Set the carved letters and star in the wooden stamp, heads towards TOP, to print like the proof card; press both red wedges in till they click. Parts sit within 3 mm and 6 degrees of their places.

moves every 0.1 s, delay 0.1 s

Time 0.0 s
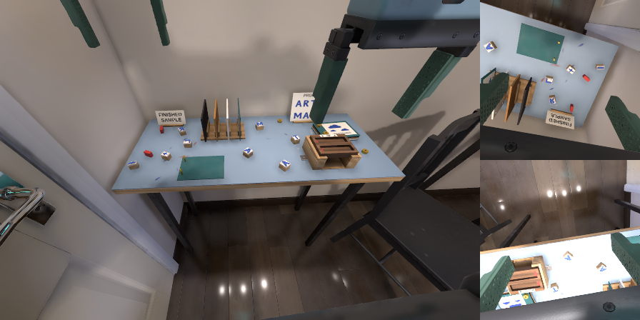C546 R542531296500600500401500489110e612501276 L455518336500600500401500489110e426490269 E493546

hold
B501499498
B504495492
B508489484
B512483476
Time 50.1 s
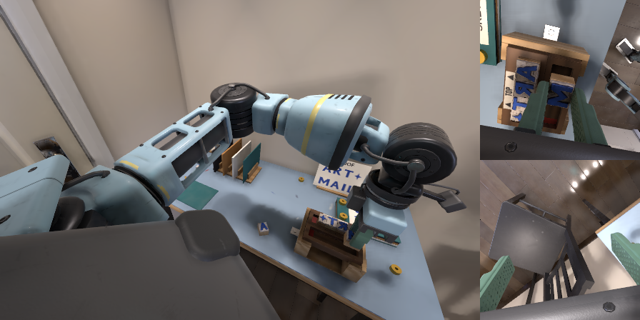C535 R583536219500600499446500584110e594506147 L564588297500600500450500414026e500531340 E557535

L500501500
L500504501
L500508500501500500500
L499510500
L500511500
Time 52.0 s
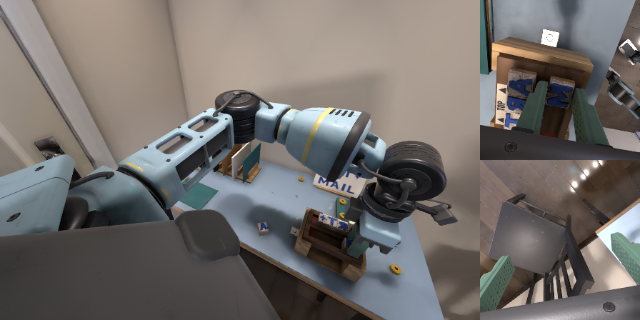C535 R583536219500600499446500584110e594505147 L565595296500600501450501414035e501535339 E557535

L500493500
L499486500500499500508
L492484503500496500500
L484486507500494500500
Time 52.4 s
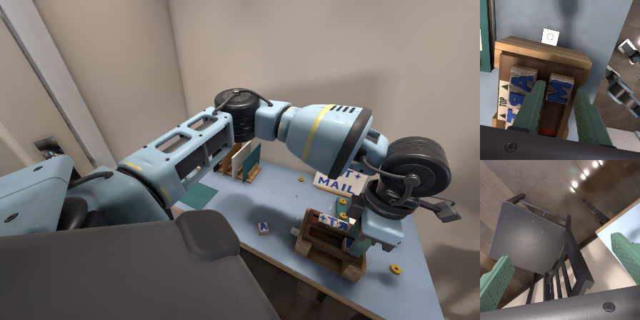C535 R583536219500600499446500584110e594505147 L565592296499600501450500413037e501534339 E557535

L479491510500492500500e478492511
L476497512500490500500
L469500515500488500500
L461501518500485500500
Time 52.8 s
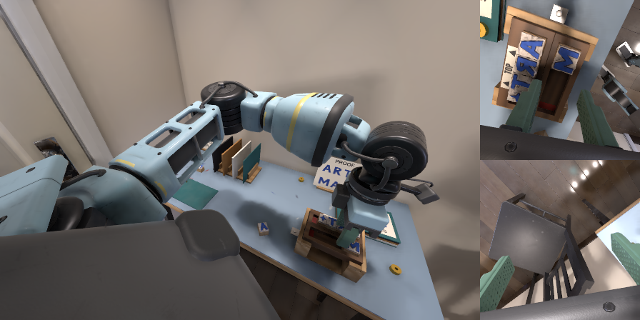C535 R583536219500600499446500584110e594506147 L557588300500600501461501408041e493531343 E557535

L455503520500483500500
L454506521500482500500
L454511521500482500500e449507511
L456517520499482501500e450511508
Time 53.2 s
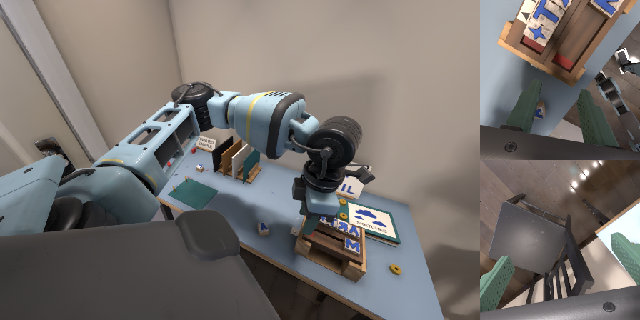C535 R583536219500600499446500584110e594506147 L539589309500600501484501401041e473533351 E557535

L460519519499483501500e452513505
L466520516500485500500
L479518510501489500500
L491515504500494501500
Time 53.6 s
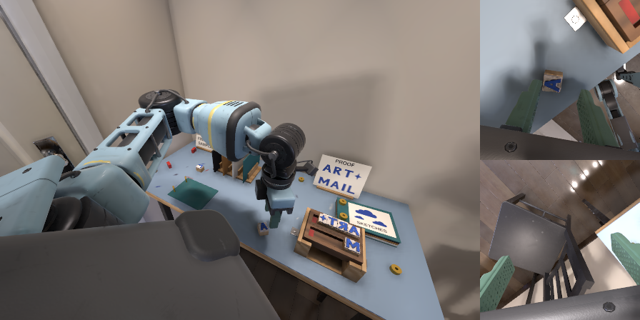C535 R583535219500600499446500584110e594505147 L521597317500600500510500400041e452538353 E557535

L498509501500498501500
hold
L500501500500500500500
hold
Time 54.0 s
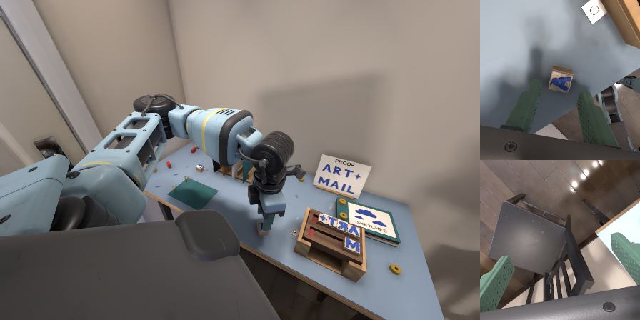C535 R583535219500600499446500584110e594505147 L519601318499600501515501401041e450540353 E557535

hold
L500504500500501500500
L500510499500502500500
L500513499
L500513500
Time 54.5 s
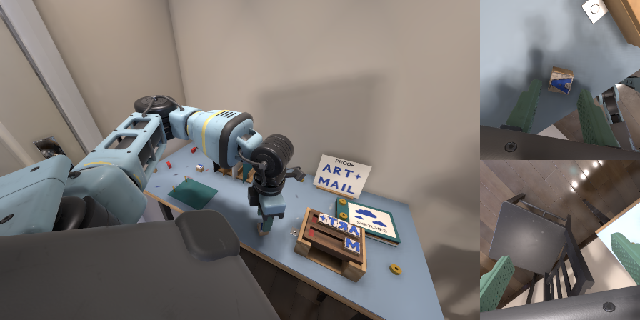C535 R583535219500600499446500584110e594505147 L519603318499600500514500401041e450541353 E557535

L500511500
L500509500500500500494
L500506500
hold
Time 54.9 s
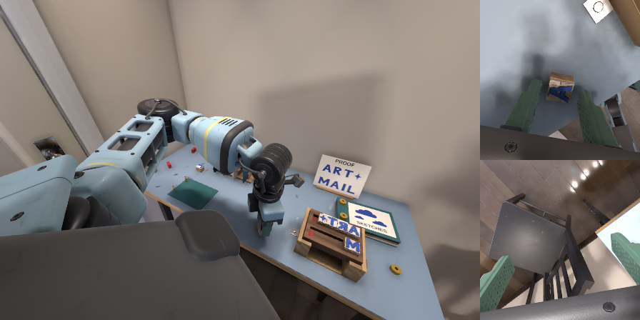C535 R583535219500600499446500584110e594505147 L519609318499600500514500401035e451543353 E557535

hold
L500500500500500499487
hold
L500500500500500500500
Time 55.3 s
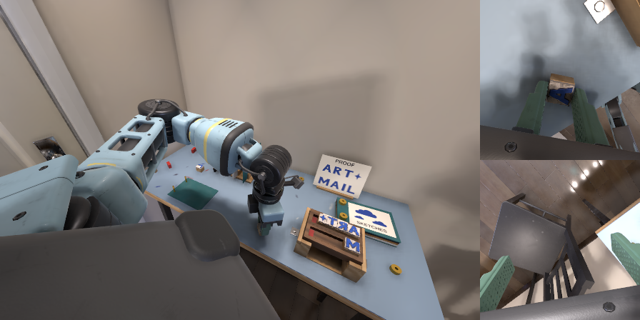C535 R583535219500600499446500584110e594505147 L519609318500600500514500401027e450543353 E557535

hold
L500500500500500500495
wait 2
L500495500500501500500
L501488500500503500500
L504480498500506500500
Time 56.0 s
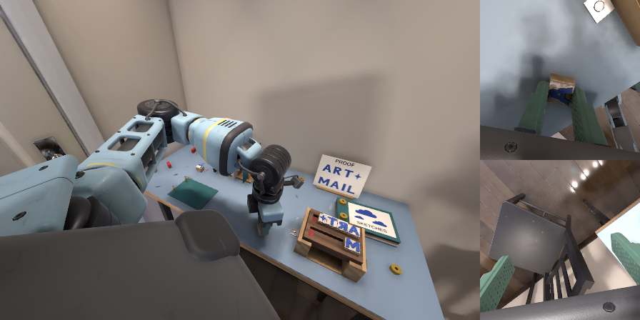C535 R583535219500600499446500584110e594505147 L519607318500600500513500401026e450543353 E557535

L508476496500509501500e510487500
Re499497499 L513476494500510501500e516486500
L518478492500510500500e520486499
L523477490500512500500
